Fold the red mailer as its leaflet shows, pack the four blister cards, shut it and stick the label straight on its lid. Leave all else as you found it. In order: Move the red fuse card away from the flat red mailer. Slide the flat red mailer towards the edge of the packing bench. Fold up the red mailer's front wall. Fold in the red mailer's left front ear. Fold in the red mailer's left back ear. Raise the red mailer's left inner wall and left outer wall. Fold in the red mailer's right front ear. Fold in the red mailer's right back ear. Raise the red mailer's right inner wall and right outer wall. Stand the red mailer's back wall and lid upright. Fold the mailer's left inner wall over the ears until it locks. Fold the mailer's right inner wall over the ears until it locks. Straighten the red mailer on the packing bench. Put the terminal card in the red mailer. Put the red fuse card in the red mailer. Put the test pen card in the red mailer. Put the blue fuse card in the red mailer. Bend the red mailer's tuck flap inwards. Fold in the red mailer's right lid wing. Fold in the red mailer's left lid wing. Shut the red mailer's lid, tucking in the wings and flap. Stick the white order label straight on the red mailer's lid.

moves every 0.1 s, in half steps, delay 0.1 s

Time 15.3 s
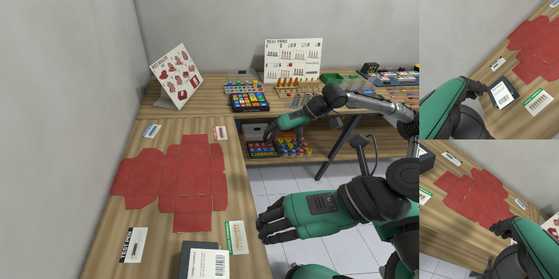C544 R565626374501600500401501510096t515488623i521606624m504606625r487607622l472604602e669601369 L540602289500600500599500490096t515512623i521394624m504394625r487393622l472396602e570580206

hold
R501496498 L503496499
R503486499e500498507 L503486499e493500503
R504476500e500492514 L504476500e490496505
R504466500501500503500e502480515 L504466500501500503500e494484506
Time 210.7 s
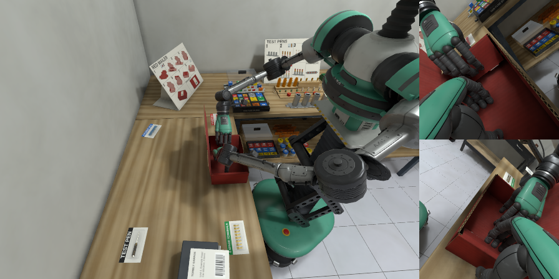C544 R517669420500600500506500400041t515519624i521575625m504575625r488575622l472577609e580609492 L515673386500600502506502400044t515484624i521424625m504424625r487423622l472422610e571592313

hold
hold
hold
Rt501515500m500501500r500488500
Rt502520500i500490501m500489500r500482495 Lt498488499
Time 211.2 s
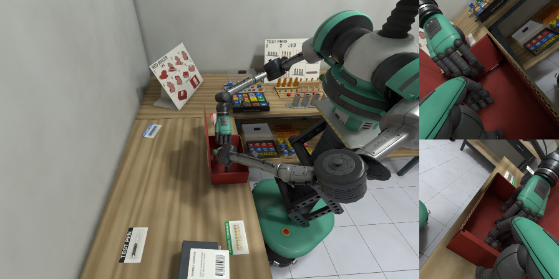C544 R517670420500600500506500400040t515520624i521574625m504574625r488574622l472577609e580609491 L515673386500600502506502400044t515484624i521424625m504424625r487423622l472422610e571592313

Ri501491501m500490502r500482494
Rt502519498r500482493
Rt502528493r501483492
R498504499t503535488i500497500m500497500 Lt498487499
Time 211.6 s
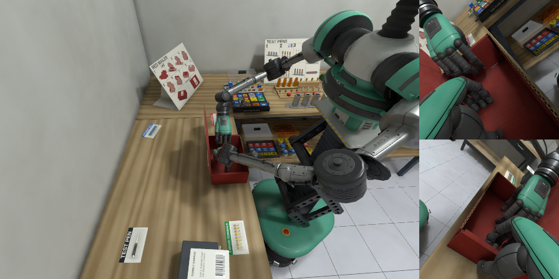C544 R517670421500600500506500400022t516530627i522566626m504566627r486562619l472577609e579609492 L515673386500600501506502400044t515484624i521424625m504424625r487423622l472422610e571592313

Rt503536487i500497500m500496499r503484492
Rt502536487i500496500
Rt501536487
Lt498486499
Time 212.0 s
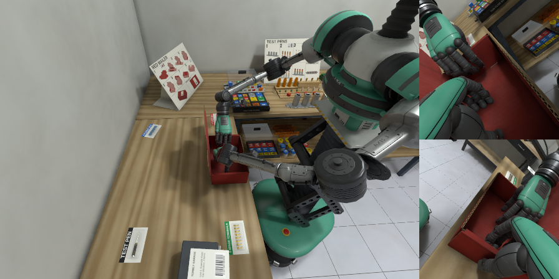C544 R517670421499600500507500400019t515532627i522565627m504565627r486562619l471576609e579609492 L515673386500600501506501400045t515484625i521424625m504424625r487423622l472422610e571592313

hold
Lt498486498
Rt496510496i499498499m500498498r502491499
Rt496512495i498483495m501483493r503484492 Lt498486498
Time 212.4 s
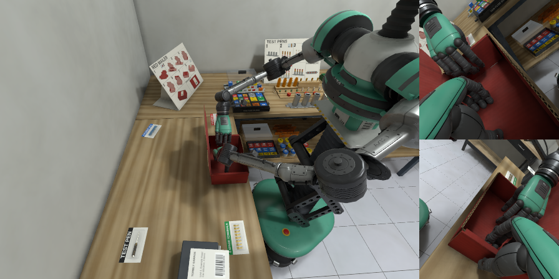C544 R517670421499600500507500400019t515532627i522565627m504565627r486562619l471576609e579609492 L515673386500600501506501400044t515483625i521424625m504424625r487423622l472422610e571592313

Rt495511495 Lt498486498
Rt495517494i499486496m501486495
Rt497527491i500491497m500492496r502489494
Rt498538488m500494498r502490495
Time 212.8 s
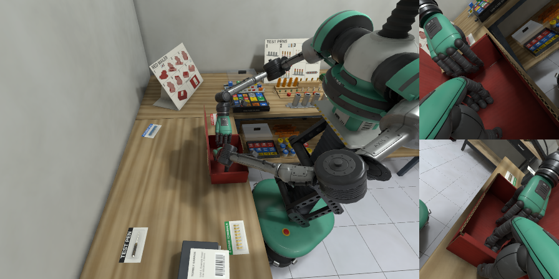C544 R517670420500600500506500400018t513524626i521557625m505557624r487554616l472577609e579609491 L515673386500600502506502400041t514480624i521424625m504424625r487423622l472422610e571592313

Rt498539487r502489494 Lt499490498
hold
Lt499490498
hold
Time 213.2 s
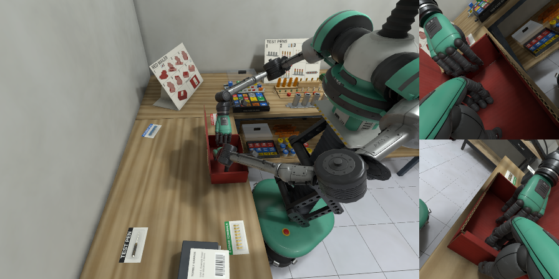C544 R517670422499600500506500400012t513530626i521556625m504556625r488554616l472577609e580609492 L515673386500600502506502400042t514481624i521424625m504424625r487423622l472422610e571592313

Lt500490499i500499500
hold
Rt496515496i499494498m500495498r501490494
Rt498519494i499492497m500493497r501489493
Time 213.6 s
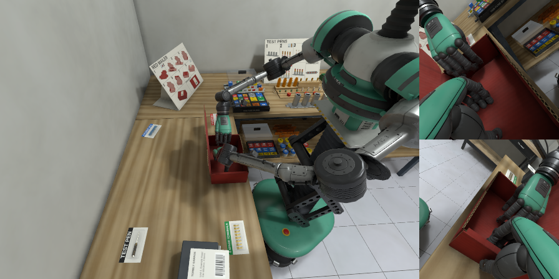C544 R517670422500600501506501400005t512533626i521552623m504553624r489552615l472577609e580609492 L515673386500600502506502400043t514482624i521424625m504424625r487423622l472422610e571592313

R496504491t499525492i499491497m500492496r501488492
R495510492t501533488i499491496m501492495
R495518492t503539484m501492495r501489492 Lt500491500
R495524492t503541483r502488491
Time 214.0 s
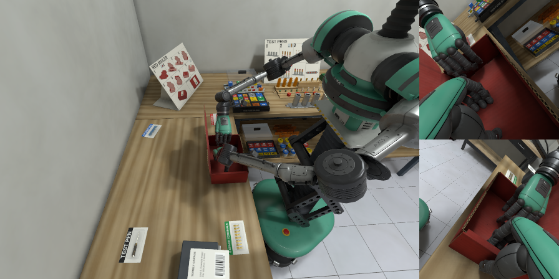C544 R517670422500600501506501400004t512530626i520549623m505549622r487549613l472577609e580609491 L515673386499600502506502400042t514481624i521424625m504424625r487423622l472422610e571592313

R494530494 Lt501491500
Lt502491499
R496526495 Lt503491499
Rt499517495
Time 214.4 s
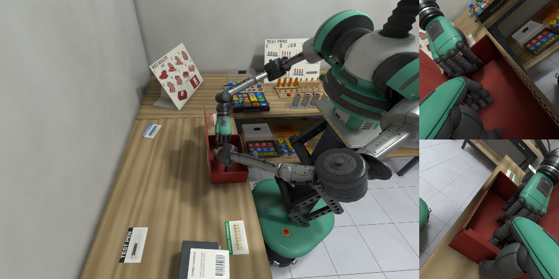C544 R517671422499600501506501400004t513530626i520548622m505548621r489548612l472577609e579609491 L515673386499600502506502400043t513482624i521424625m504424625r487423622l472422610e571592313

Rt501525492
R498522496498502496500t503533487 Lt503492499
R496514500499502490500t506544482r500490493 Lt503492499
R496508500498500485500t506544481r500490492 Lt503493500
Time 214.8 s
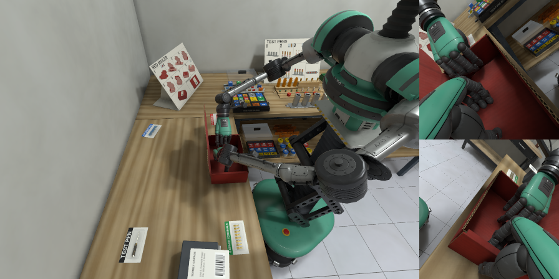C544 R517672421500600501506501400004t512527626i520546621m505546619r489546610l472577609e579610490 L515673386499600502506502400042t514481624i521424625m504424625r487423622l472422610e571592313

R496502500498500485500t506544480
R495500497498502485500 L503510502t503493500
R495500497 L504484500t502493500
R495500497 L503450502
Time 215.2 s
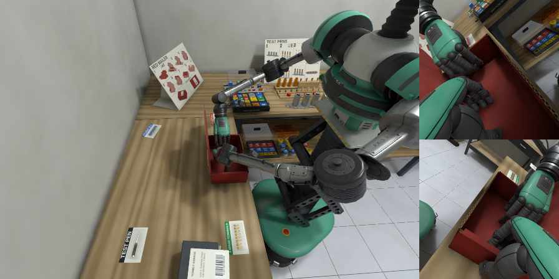C544 R517671421510600502507501400004t512529626i519548622m505547620r490547609l472577609e576609487 L515673386500600502506502400040t516479624i521424625m504424625r487423622l472422610e571591312

R489498498t498512498 L497412501t500503500e501454468
R485498498t496516497i500488495 L501400503503494502500t498506500e501446465
R479498499m500496498r500493494 L506412509505484503500t498507500
R479500499t497520495i501492496m500496498 L509436512507474504500
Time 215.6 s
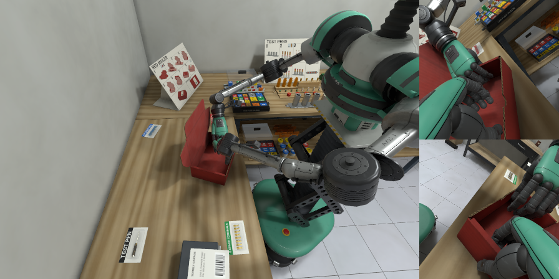C544 R514671421511599501506500400005t515528627i519550623m505545620r489540606l472577609e574609485 L515655387498600504509504401040t516480624i521424625m504424625r487423622l472422610e572581305

R480500497t498520495i501492496m500494496r499494494 L508460517507468504500
R479500499t497519496m501493495 L509476520507466507500
R479502499 L511484521507466507500
R479502499r499494494 L512488519508466505500
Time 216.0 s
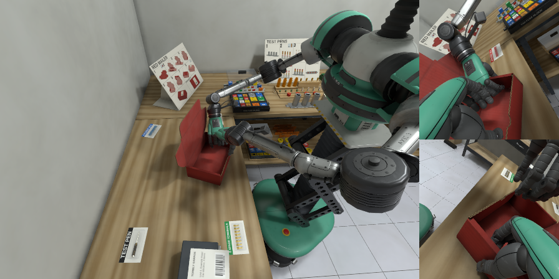C544 R510671420511599501506500400005t516528627i519550622m505545619r489539605l472577609e571608481 L517647391492599508532510406043t515482624i521424625m504424625r487423622l472422610e574576300

R479500499t497518496r499492492 L513490520508468505500e505492492
R481502500m501495496r499492491 L512492522509468508500e510512492
R484502499t497517497r498492491 L511494521509466508500e516536493
R487502499t496517497m501496497r498492491 L511496521508464505500
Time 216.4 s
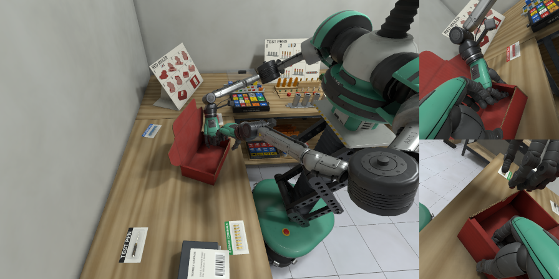C544 R505671420511599501506500400005t516527627i519549622m504543618r489538603l472577609e569606477 L519645396485598512553518417043t515482624i521424625m504424625r487423622l472422610e577578298

R489502498m501496497 L509496520508464505500
R493502500 L509498520509466508500
R496502502500500500500 L509498520508466510500
L510500522507466507500
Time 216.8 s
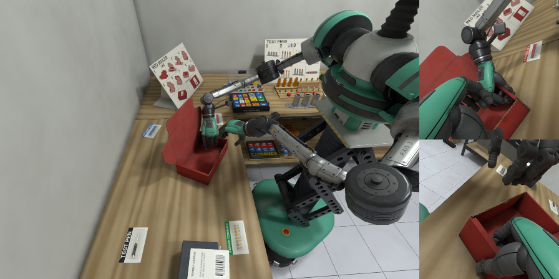C544 R503671420511599501506500400005t517526628i519549622m505543618r489536602l472577609e567605475 L521644400477596513572526435043t515482624i521424625m504424625r487423622l472422610e580591300

L510502522507466507500
R500502500 L511502521507466507500
L511500521507466507500e501540536
L509502520507468507500e497536538
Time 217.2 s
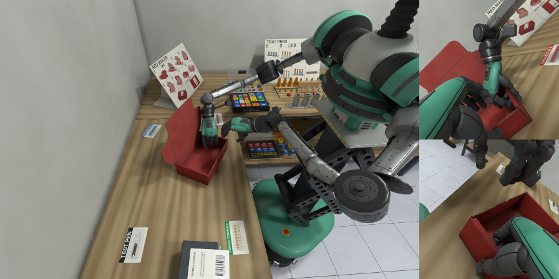C544 R503671420511599501506500400005t517526628i519549622m505543618r489536601l472577609e567605475 L523644404469594512584533458043t515482624i521424625m504424625r487423622l472422610e581601307

L507502519506472506500
L507502516504478505500
L505500510504484505500
L505502508502488504500
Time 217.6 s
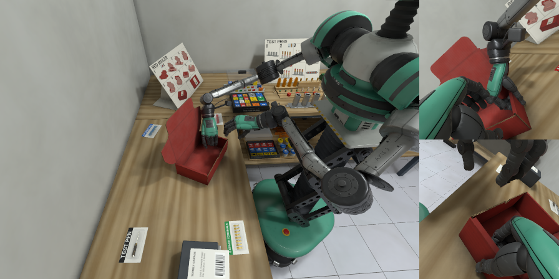C544 R503671420511599501506500400005t517526628i519549622m505543618r489536601l472577609e567606475 L524644408463592509589538476043t515482624i521424625m504424625r487423622l472422610e581607314

hold
hold
hold
hold
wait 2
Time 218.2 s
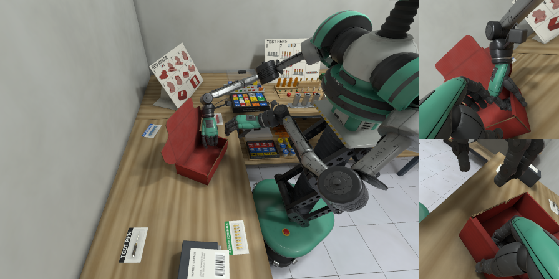C544 R503671420511599501506500400005t517526628i519549622m505543618r489536601l472577609e567606475 L525644408462592508590539480043t515482624i521424625m504424625r487423622l472422610e582608315

L498500499
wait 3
Lt508496501i501494500m500498501
Lt534479496i502475497m500485503r500493501l499498500
Lt551458482i504452488m500459500r499472499l497492499
Lt544440465i505445476m501442489r497453491l492474491
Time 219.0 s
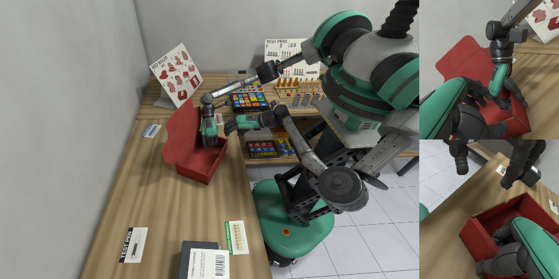C544 R503671420511599501506500400005t517526628i519549622m505543618r489536601l472577609e567606475 L525644408462592508590539480047t548464621i523398623m504407628r487413623l471419609e582608315

Lt512435455i504460475m501441475r496449482l490465482
Lt487451465m501464478r497466483l491467478
Lt489476481i501493493r499484489l496483486
Lt493493495i498503504m500499499r500496496l498492492
